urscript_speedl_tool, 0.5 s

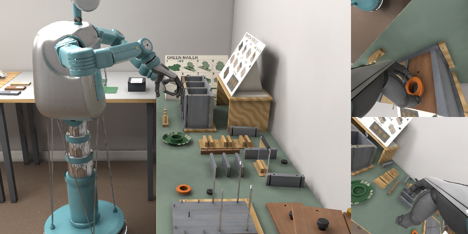R -25 485 1522, 0 100 0, 100 0 4, 66, tips 15 6 124, 24 87 125, 6 87 125. L 25 640 2155, 100 0 3, -2 -82 57, 47, tips 15 -15 124, 24 -77 125, 6 -76 125. Base. Camera 788, 1 36 93, 100 -2 0

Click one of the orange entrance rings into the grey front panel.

speedl(in_tool([0.000, 0.000, 0.000, 0.00, 0.00, 0.00]), a=5) # right
rq_move(79) # right
set_thumb([0.000, 0.000, 0.000]) # right
set_index([0.000, 0.000, 0.000]) # right
set_middle([0.000, 0.000, 0.000]) # right
speedl(in_tool([0.000, -0.001, -0.014, 0.00, 0.00, 0.00]), a=5) # left
rq_move(170) # left
set_thumb([0.000, 0.000, 0.000]) # left
set_index([0.000, 0.000, 0.000]) # left
set_middle([0.000, 0.002, -0.003]) # left
set_base([0.000, 0.000, 0.000])
